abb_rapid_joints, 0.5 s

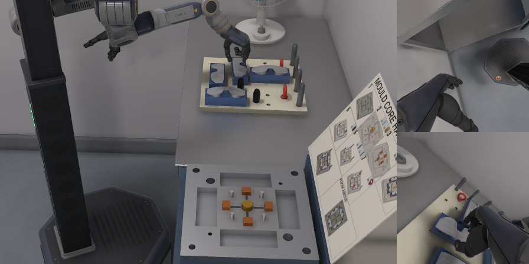R joints -70 51 72 73 -66 -61 32, 551 -11 87, 0 0 -100, 92 -39 0, 21, tips 15 22 124, 15 72 125, 6 43 74, -10 41 66, -21 39 59. L joints -11 -41 13 135 -1 -100 -1, 116 259 63, -67 14 -73, -75 -9 66, 96, tips 15 12 123, 21 -106 124, 4 -106 125, -13 -107 122, -28 -104 102. Torso joints 689. Base. Camera -244 -1524 1087, 31 72 -62, 92 -39 1
T_ROB_R: MoveAbsJ [-69.8,51.0,71.8,73.3,-66.2,-60.6,31.7], vmax, fine, tool0;
T_ROB_R: g_MoveTo 20.8;
T_ROB_R: Set_thumb [14.6,22.0,124.1];
T_ROB_R: Set_index [15.0,72.4,125.2];
T_ROB_R: Set_middle [6.3,43.2,74.2];
T_ROB_R: Set_ring [-9.7,40.5,65.8];
T_ROB_R: Set_little [-21.1,38.8,59.3];
T_ROB_L: MoveAbsJ [-10.9,-40.9,13.1,135.4,-0.9,-100.1,-0.5], vmax, fine, tool0;
T_ROB_L: g_MoveTo 96.0;
T_ROB_L: Set_thumb [15.1,12.0,123.1];
T_ROB_L: Set_index [21.1,-105.7,124.2];
T_ROB_L: Set_middle [4.0,-106.2,125.3];
T_ROB_L: Set_ring [-12.5,-106.9,121.5];
T_ROB_L: Set_little [-28.1,-104.4,102.2];
Set_torso [689.3];
Set_base [0.0,0.0,0.0];

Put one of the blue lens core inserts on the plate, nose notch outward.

T_ROB_R: MoveAbsJ [-70.2,49.8,72.2,73.4,-65.1,-59.6,31.3], vmax, fine, tool0;
T_ROB_R: g_MoveTo 21.0;
T_ROB_R: Set_thumb [14.7,22.0,124.2];
T_ROB_R: Set_index [14.9,72.1,125.1];
T_ROB_R: Set_middle [6.2,43.3,74.1];
T_ROB_R: Set_ring [-9.8,40.5,65.2];
T_ROB_R: Set_little [-21.6,38.8,59.4];
Set_base [0.1,0.0,0.0];
